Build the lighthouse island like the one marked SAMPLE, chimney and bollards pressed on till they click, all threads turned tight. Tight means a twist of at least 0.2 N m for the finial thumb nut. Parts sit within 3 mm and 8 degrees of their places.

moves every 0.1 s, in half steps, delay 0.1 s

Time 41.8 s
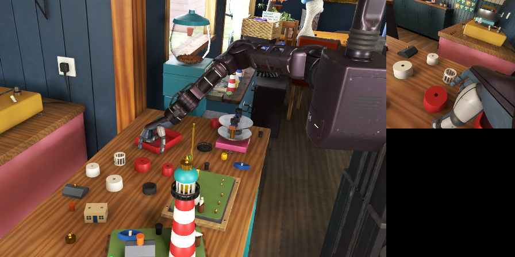C526 R472645508487589456404500528044t513500605i513578605m506537562r492534556l483533550e548573554

R501498497
hold
hold
R489512493
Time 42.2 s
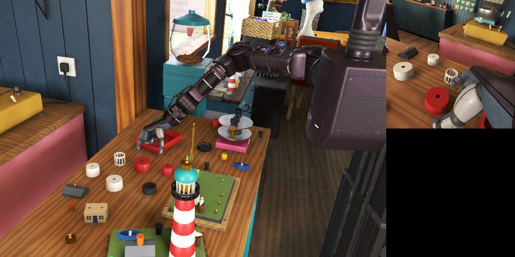C526 R471646507487588455404500528044t513500605i513578605m506537562r492534556l483533550e548574554

R480524490
R478534484
R481536483
R489536481
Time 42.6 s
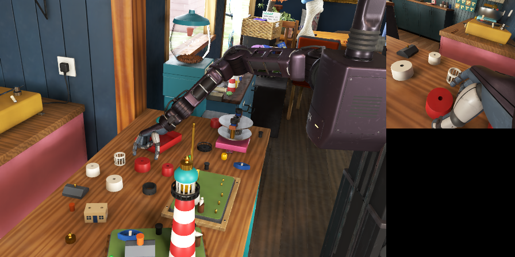C526 R467651505487588455404500528044t513500605i513578605m506537562r492534556l483533550e545577551

R494530483t500505500i500494500e490524482
R498518488t500511500i500489500e494514489
Rt500505500i500499500e496504495
Rt500505500i500496500r500500499l500500499
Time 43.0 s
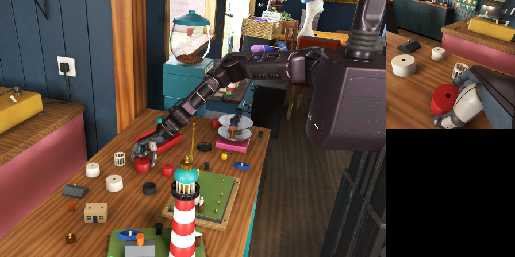C526 R466657503487588455404500528034t513507605i513571605m506537562r492534556l483533550e542582547

Rt500509500i500491500m500500497r500500497l500500498
Rt501514499i501484499l500500498
Rl500500498
Rt501515498i501485498m500500497r500500498l500500498
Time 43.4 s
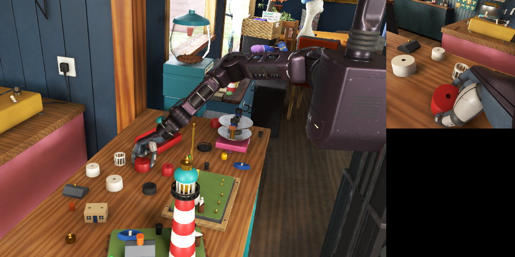C526 R466657503487588455404500528032t513509605i513569606m506537559r492534553l482533548e542582547

R504488499t501516498r500500498
R503470497m500500497r500500498l501500498
R510446486501496502500m500500497r499500498
R520426467501490502500
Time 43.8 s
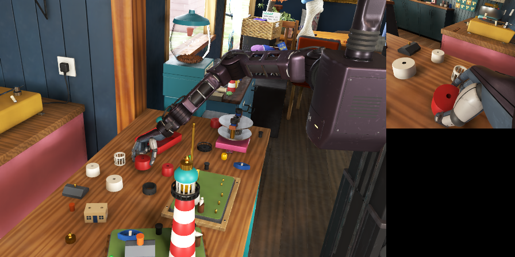C526 R466653502486588455404500528031t513509605i513569606m506537556r492534551l483533546e542580547

R533414455501484502500m500500498r500500498l500500498e506438517
R539412446501478502500e505432513
R542412443501476502500e506436513
R544412443500474500500m500501499r500501498l500501499
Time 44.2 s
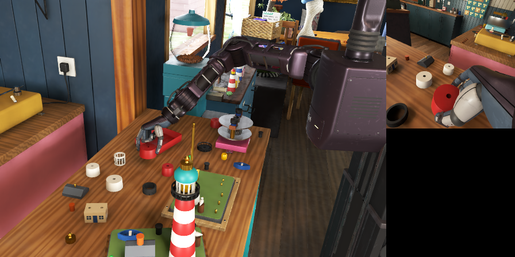C526 R473635492491588454401498515031t513509605i513569606m506537554r492534549l482533544e544567551

R544408443500474500500
R544410444500474500500
R543408447500474500500
R544408449500472500500
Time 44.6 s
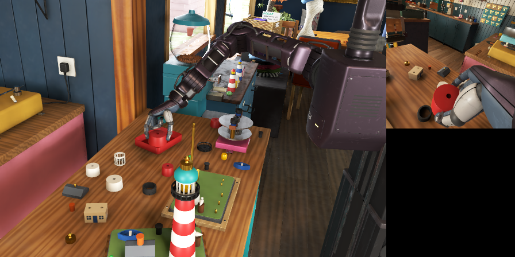C526 R482616482499588453400497497032t513509605i513569606m506538553r492535548l482534543e546554552

R544408449500472500500t500515498r499501499l500501499e513440495
R545410446500472500500e511442490
R546412444500472500500
R548414443499470498500
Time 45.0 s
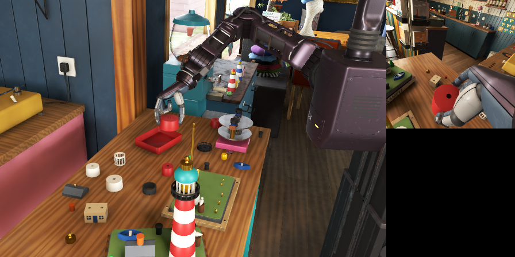C526 R491598472507588454403497478032t512509604i513569606m506538553r491535547l482535542e548542550

R553424439501468497500
R557438432501468497500
R555460432501472497500
R545484442501478497500
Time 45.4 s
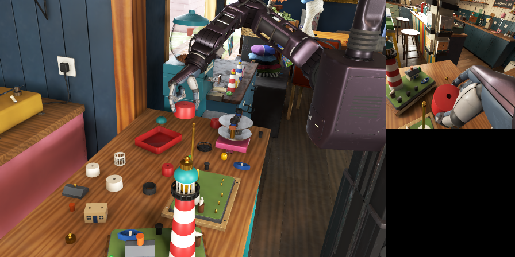C526 R502586460518589457409498458032t512509604i513569606m506538553r491535547l482535542e548534546

R532500459501484497500
R516504480499492498500
hold
hold
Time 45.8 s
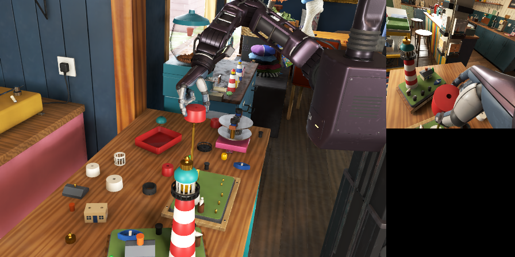C526 R506586455522589459412500452032t512509604i513569606m506538553r491535547l482535542e546534543

hold
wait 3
R501500496
hold
hold
